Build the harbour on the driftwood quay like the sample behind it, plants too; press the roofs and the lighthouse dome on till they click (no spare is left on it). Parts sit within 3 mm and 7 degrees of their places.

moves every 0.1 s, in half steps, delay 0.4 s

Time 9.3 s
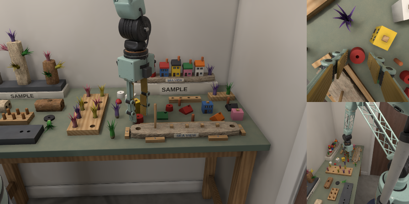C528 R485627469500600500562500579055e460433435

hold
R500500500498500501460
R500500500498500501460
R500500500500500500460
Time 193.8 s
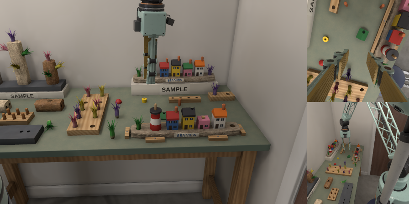C528 R496590480496600498521498402050e452417420

R488582560507500496500
R492580539
R497572523
R498558505
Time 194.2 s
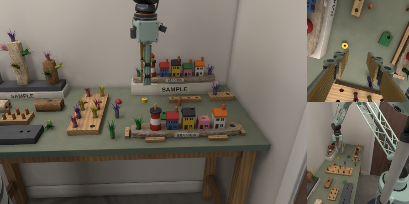C528 R492603503498600497520497402050e452430438

R501540497
R501524497
R500510500
hold
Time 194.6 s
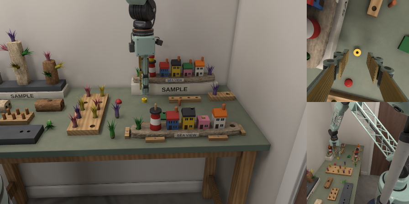C528 R490619513499600498520498402050e454442450

hold
hold
R500502500500500500486
R500506500
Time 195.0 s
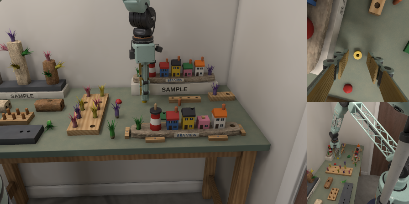C528 R490625512500600500520500402050e455446452

R500512500
R500516500
R500518500
R500516500502500499500
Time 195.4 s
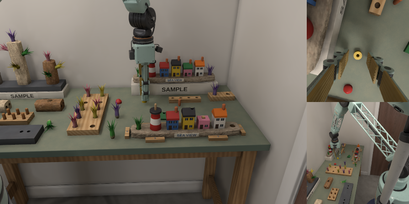C528 R490625512500600500520500402050e455446452

R500512500
R500506500
hold
hold
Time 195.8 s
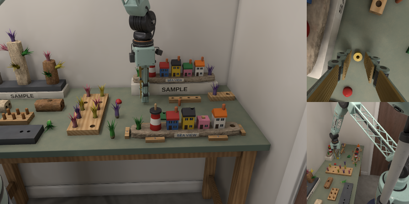C528 R490629513500600500520500402036e456448453

hold
R500500500500500500464
hold
hold
hold
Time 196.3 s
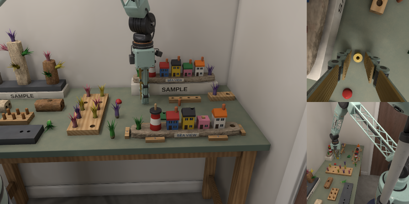C528 R490630513500600501520501402036e456448454

hold
hold
hold
hold
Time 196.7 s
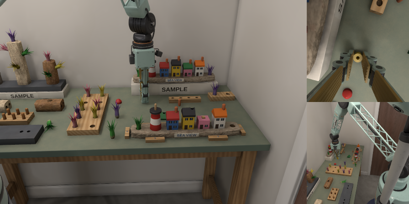C528 R490630513500600501520501402022e456448454

R499492498
R500480496
R502460483
R507446467
R512428443
R516414422
R519408402
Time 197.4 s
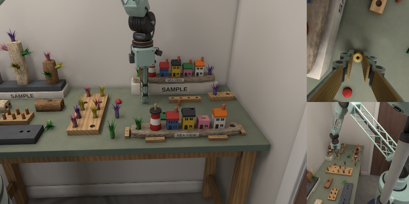C528 R490628512500600501520501402022e456447453

R520410393
R520420388
R520434388
R521454390494498501500
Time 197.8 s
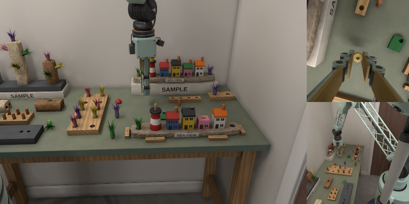C528 R492613501501600502520502402022e454433440

R521472390
R520488393
R519498402
R513512421
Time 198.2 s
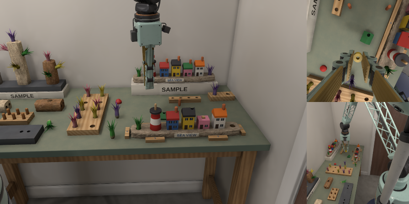C528 R497596477501600503521503402022e453416419

R510520444
R507524468
R504520486
R501512497
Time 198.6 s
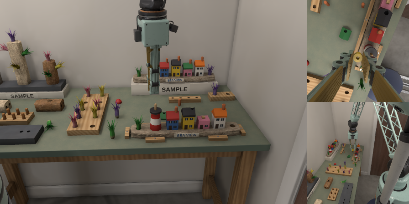C528 R501592455500600503521503402022e455410405

hold
hold
R500502500
R499506498
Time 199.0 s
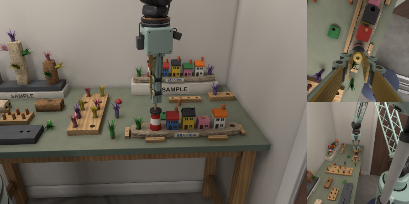C528 R503596447500600501521501402022e458411404

R500510500
R500512500
R500510500
R500508500
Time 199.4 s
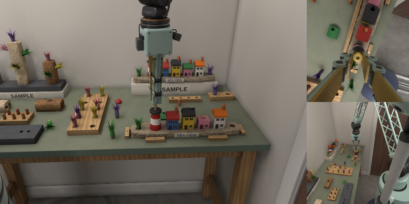C528 R503597447500600501521500402022e459411404

hold
hold
hold
R502508499
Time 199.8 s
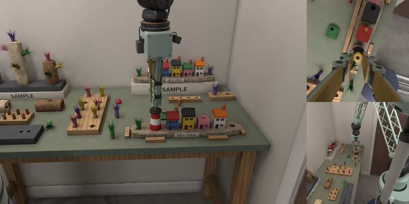C528 R503599446500600500521500402022e460412405

R502518499
R500522500
R500520500
R500512500
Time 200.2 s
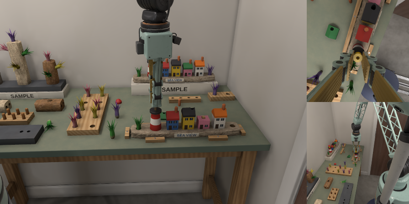C528 R503600446500600501521500402022e460412406

hold
hold
R500502500501500502511
hold
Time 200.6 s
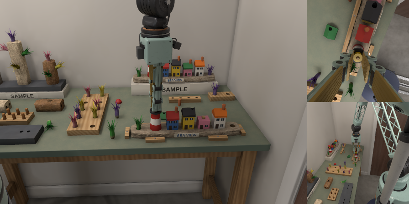C528 R503604446500600500521500402022e462415408

hold
hold
hold
hold
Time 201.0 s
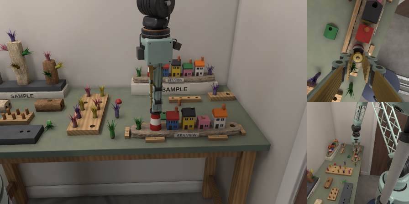C528 R503604446499600501521501402033e463415408

R500490500500500500509
R500478500
R497460502
R495450507
R487446521
